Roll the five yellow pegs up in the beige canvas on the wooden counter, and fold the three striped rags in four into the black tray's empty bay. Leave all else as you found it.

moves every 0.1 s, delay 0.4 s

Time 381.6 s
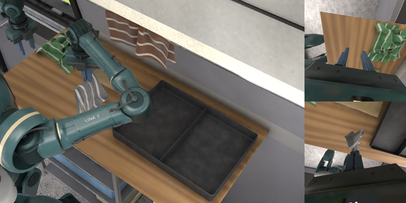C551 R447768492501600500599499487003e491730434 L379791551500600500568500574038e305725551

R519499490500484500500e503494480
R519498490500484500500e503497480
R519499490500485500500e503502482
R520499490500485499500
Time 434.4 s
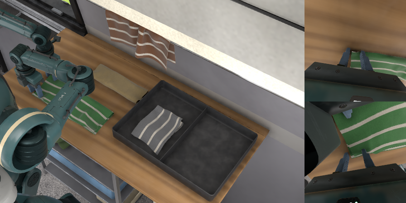C551 R386823523506600499579494439040e444757481 L398823544500600493580495440031e330737556

L499503499
L500504499
hold
hold
hold
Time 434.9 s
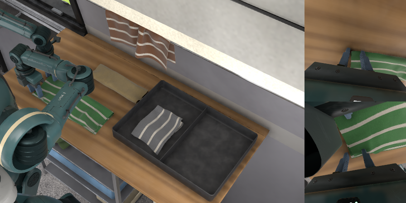C551 R386823523507600498579493439040e444757482 L398824544501600493580495440031e330737556

hold
R501503500500500499493 L500503499499500500495
hold
R503503499499500499490 L501503498499500500490
R503503498498500499500 L502503497
R503503499498500498490 L502503498499500499493
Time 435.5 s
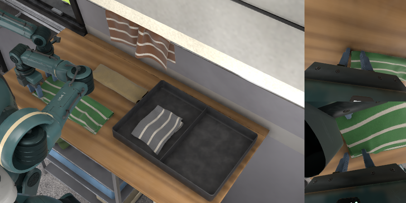C551 R386823523507600498579494439040e444757482 L398824544500600494580496440031e331737556

R502503499498500497490 L501503498
R502503499498500497492 L500503499499500499495
R502503498498500497500 L501503499
R502503498498500498495 L501503500499500499497
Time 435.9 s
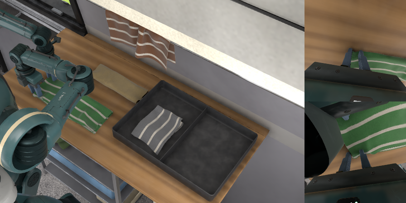C551 R387823523508600497579492439027e443757482 L398824544500600494580496440020e331737556

R502503498
R502503498 L501503500
hold
L501503500
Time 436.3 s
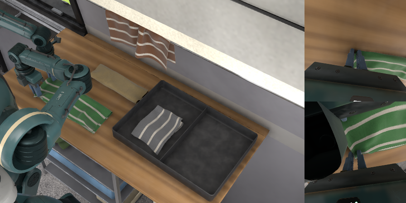C551 R388823522512599495579488440013e441757482 L399824543502600492580494440009e330737556

R501503498
hold
R501503499
hold
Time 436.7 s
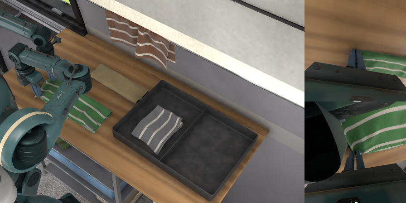C551 R388823522513599494579486440008e442757482 L399824543502600491579493440003e330738556

R501503499500500500497
hold
R501502499 L501502500
hold
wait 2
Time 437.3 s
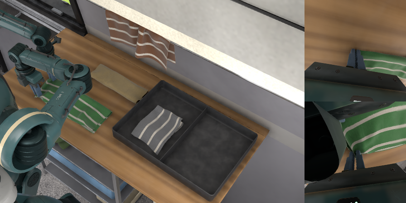C551 R388823522513599494579486440006e442757482 L399824543502600492579493440003e330738556

L501502501500500500495
hold
hold
hold
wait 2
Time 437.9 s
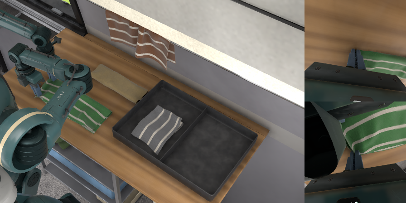C551 R389822522513599494579486440003e442757482 L399824543502600491579493440002e331738556

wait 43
R500500500
hold
R500501500
hold
R500500500
hold
hold
hold
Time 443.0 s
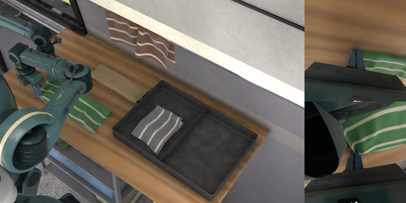C551 R389822522513599494579486440003e442756482 L399824543502600491579493440002e331738556

R500501500500500500504
hold
R500502499499500500497
hold
R500502499
R500502500500500500500
hold
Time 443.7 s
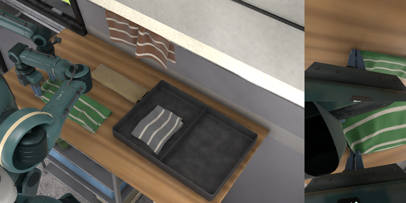C551 R389822522513599494579486440004e442756482 L399824543502600491580493440002e331738556

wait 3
R500500499501500501500 L501499501501500500500
R501498499502500503500 L501497500502500501500
R502494499503500504500 L502494500
R502490499503500503500 L503490499501500501500
R502488498502500503500 L503487498501500501500
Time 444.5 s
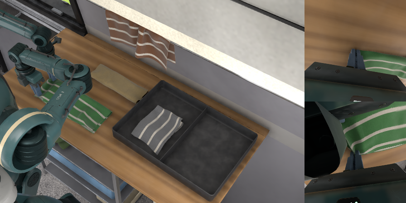C551 R389822522513599494579486440003e442756482 L399824543502600491580493440002e331738556

R502486498502500503500 L504486497
R503486498 L504486497
R502488498501500501500 L504487497
R501493499 L502493499
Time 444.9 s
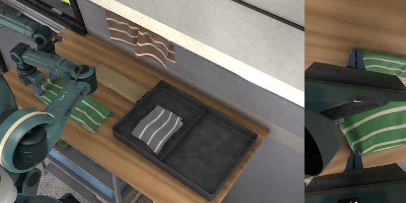C551 R389819521508600498579492440003e446756481 L400820542500600493580496440002e332736556

R501498500500500501500 L501498500
L500500500
hold
R499500500
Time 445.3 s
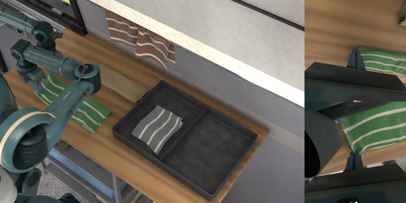C551 R390814520506600500579496439003e450753480 L402815541500600494580496440002e332733556

R500499500 L500499500
R503492498 L504493498501500501500
R508485495501500501500 L508484495
R512480492501500502500 L513478491501501502500e513487497
R515478490501500502500 L515477489e519485495
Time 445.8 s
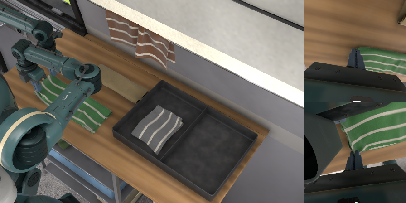C551 R390814520505600500579496439003e450753480 L402815541500600494580496440002e332733556

R518479489 L518478487501500502500
R520481487501501501500 L521480485
R523483484e526489483 L526483482
R527485482 L530485479
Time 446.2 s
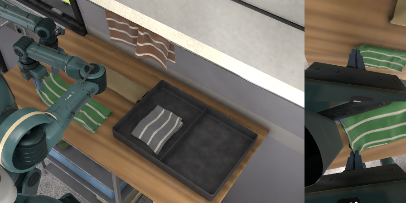C551 R394807518503600502580498439003e455751478 L406807538498600495579498439002e336730555

R530488480 L533487477
R531491479 L535490476
R532496479 L535496476e537498483
R532502478 L535502476500500500500
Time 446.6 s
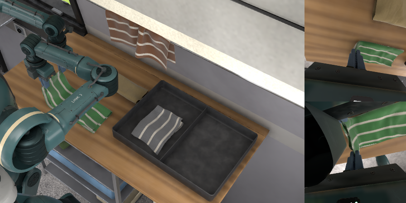C551 R404798511502600503579500439003e465746472 L416799531497600496579500439002e346725552

R531509478 L534508477
R531514480 L532514478
R528517482 L529517480
R524518483e515505472 L526518482e527512481
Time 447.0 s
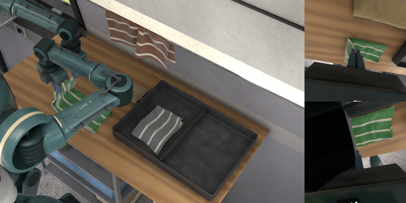C551 R417795502502600503579500439003e477745461 L431796521496600496579500439002e361724546

R521519485 L523520485e523512482
R518519488 L519521488e520515484
R514520490 L515521491e515515487
R511518493 L512518492e513512488
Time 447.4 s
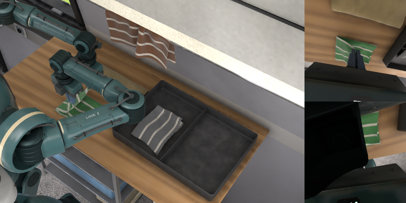C551 R430802493502600503579500439003e487748446 L445802511496600496579501439002e376729538

R507511496 L507511495
hold
R500500500
hold
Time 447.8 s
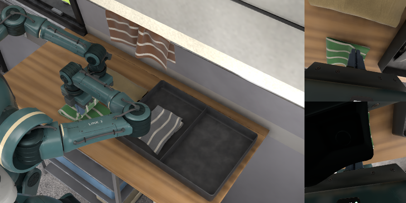C551 R437810488502600503579500439003e491751437 L452811506496600496579501439002e385735530

R500500499 L500500500
R503502497 L502502498
R506504495 L505505495
R508507493 L508507493
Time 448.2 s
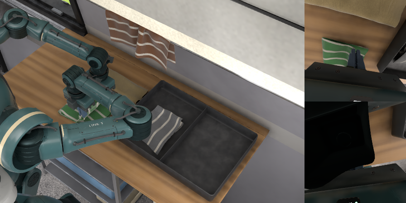C551 R438812488502600503579500439003e492752434 L454813505497600496579500439002e387737529

R510509491 L509509493
R510510491 L508511492
R510510491499500499500 L508512492499500499500
R508510492498500498500 L508510494499500498500
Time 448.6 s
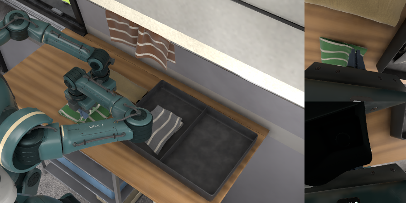C551 R440813486502600503579500439003e492752433 L455814504496600496579500439002e388738528

R506509494498500498500 L506509495499500497500
R503505496 L503506497499500498500
R501501499500500499500
R500500500
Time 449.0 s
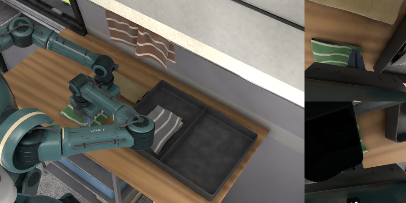C551 R444817483503600502579499439003e493754427 L458818501497600495579500439002e391742523

hold
R500500500500500500515 L500500500500500500516
L500499500
R501499500500500500512 L500498500500500500512
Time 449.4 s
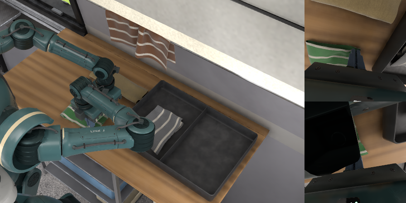C551 R446819481505600501579497439003e494755426 L460821500499600494579497439002e391744523

R504499498 L503499497
R507501495 L507501494
R509502493 L509502493
R509502492 L509502493
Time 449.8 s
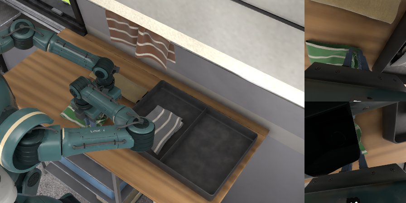C551 R446819481505600501579496439017e494755426 L460821500499600494579497439017e391744523

R510502491 L509501494
R511502491 L509500494500500500503
R512500491 L509499494
R511499491 L508498494
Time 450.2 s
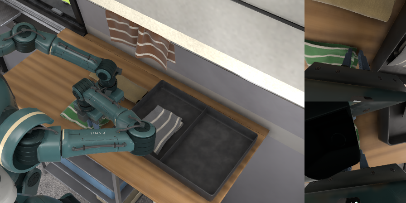C551 R449819479505600501579497439020e494754423 L463821497499600494579497439020e393745520

R507497494 L506495496
R502495497500500500503 L503494499
R500492499 L501492501
R499490500 L500490502e499491502
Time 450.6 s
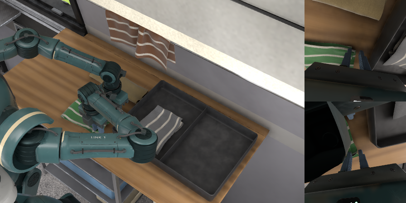C551 R453820475505600501579497439020e495754416 L467821495499600494580497439023e396747515

R497488500 L499488503e499488503
R496486501 L498487504e499491505
R495485502 L497486505e496490506
R495485502 L496486505e495490508
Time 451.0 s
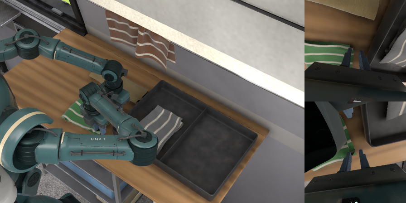C551 R455817473505600501579497439023e496752413 L468818494499600494579497439023e397746513

R497490502 L497490503
hold
R500500500
hold
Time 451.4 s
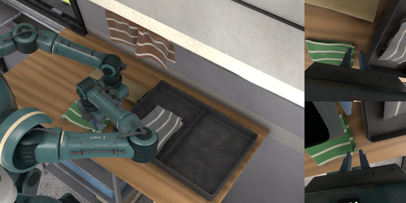C551 R453811474505600501579496439023e496750414 L467812496499600494580497439023e396741515

R499500500 L499500501500500500503
R497498502 L493496506500499500500
R494497504500500501503 L486491512501497500500
R492496506 L480489516501496501500
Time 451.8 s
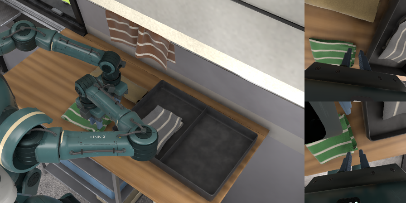C551 R452809474505600501579496439023e496749415 L466810496499600494580497439023e395740516

R491495506501500501504 L478488517501496501500
R490494506e499494511 L477487518501496501500
R489495507e499496513 L475486519501495501503
R489495508500500501500e498498514 L474487520501494501500e478483520
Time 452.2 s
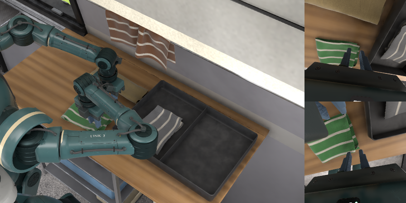C551 R450808475504600501579497439026e496749416 L462807500499600495581497442026e393738521

R488496509501500501503 L474487520501494501500e477485519
R488497509501500501500 L475488520501493501500e476487518
R488499509 L475490519501492501500e477489516
R488500510 L475491518501489501500e476487514
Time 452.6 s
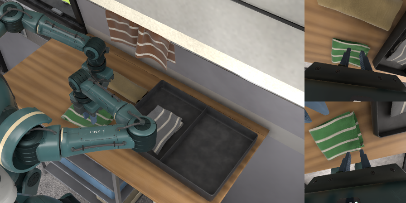C551 R447806478504600502579498439027e495748421 L453802507499600496585499447028e384732531

R489500511 L475491516500486501504
R489500512500499501500 L475491514500485500500
R489500513500500501503 L474492513501484500504
R490500514 L474493512501484500500
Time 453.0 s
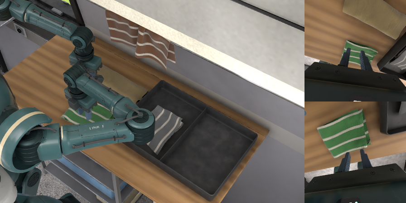C551 R441805482502600502579500439030e494748428 L441797517498600498591501458029e373725539

R490500515 L475494510501484500500
R491500515 L476494509501484500500e476489506
R491500514499499501500 L476495509501484500500e476489505
R492500513 L476496509500484500500e476492505
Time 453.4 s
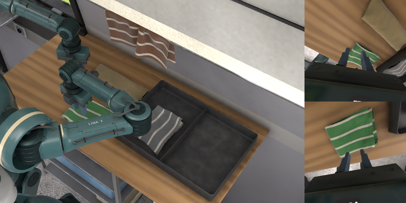C551 R436805488502600502579500439033e492748436 L429793523499600498598501480034e362721545

R492500512499500500500 L477496509500484500503
R493501512499500499500 L478496509500484500500
R493501511499500498500 L478497508500485500500
R494502510499500498500 L479498508500485500500
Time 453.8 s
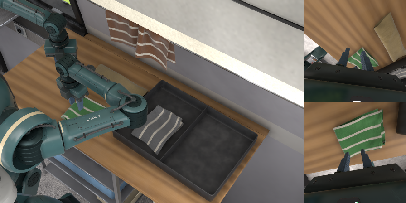C551 R432805494501600501580500439033e488749443 L419791527500600500600500505034e351716548

R495503510499500498500 L480497508500485501500
R495505510499500498500 L481498507500485501500
R495505510498500499503 L482498506500486500500e482495499
R495505509498500499500 L483498505500487500500
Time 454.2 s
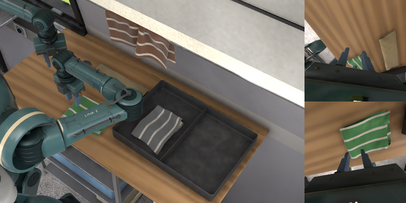C551 R429805498502600500579498439033e485749450 L410789530500600500597500526037e340715550

R496505508499500499500 L484498505500487500500
R497505507499500498500 L485499505500488500500
R497505507 L486499504500488500503
R497505507499500499500 L487499503500489501500
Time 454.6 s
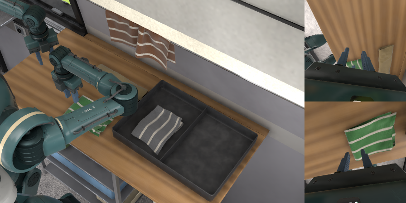C551 R427807503505600497579494439036e481750455 L401788534500600500587500549037e331713551

R498504506499500499500 L489499503500490501500
R498504505499500499500 L491500502500491500500
R499504504 L491500502500493500500
R499502502 L495500501500496500500
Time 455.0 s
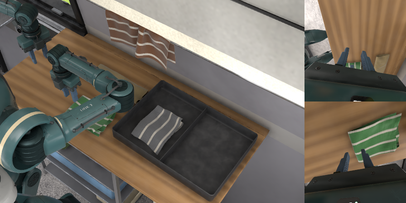C551 R425810507507600495579492439036e478750459 L394788536500600500576500564040e324713550

hold
L500500500
hold
hold
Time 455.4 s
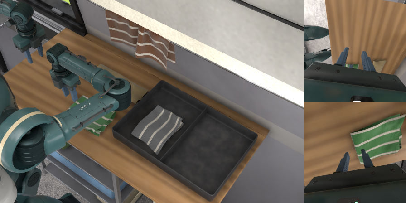C551 R425811509508599494579490439036e476751462 L390787537500600500568500573040e319713550

R502503497499499499500
R505506494499497499497
R506509492499496499500
R506511492499495499500
R504513495
R501514498
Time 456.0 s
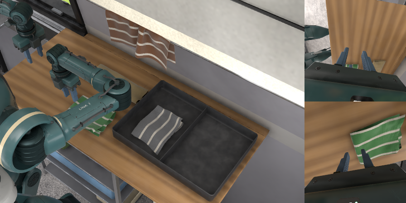C551 R425812508509599493580489441036e476751462 L390787537500600500568500574040e319713550

R500513500500499499500e499502501
R500511500
R500506500500500500500
hold
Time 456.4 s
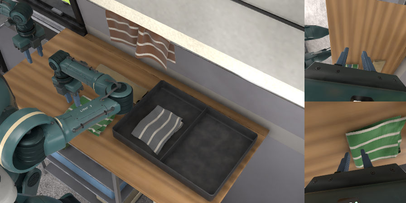C551 R427817505510599493582487445033e477753460 L390787537500600500568500574040e319713550

hold
R500501500
hold
R500503500
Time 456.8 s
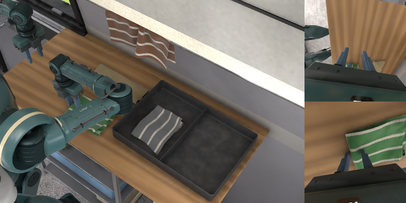C551 R427821505511599493583487445033e476755460 L390787536500600500568500574040e319713550

R500503499
R500503499
R501503500
R501503500
R501504500
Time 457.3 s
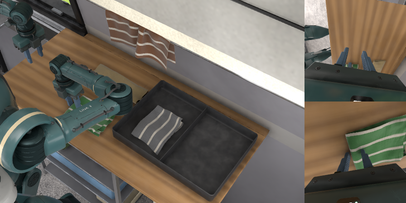C551 R427822505511599493583487445033e476755460 L390787537500600500568500574040e319713550

hold
hold
R501503500499500499494
R502503499
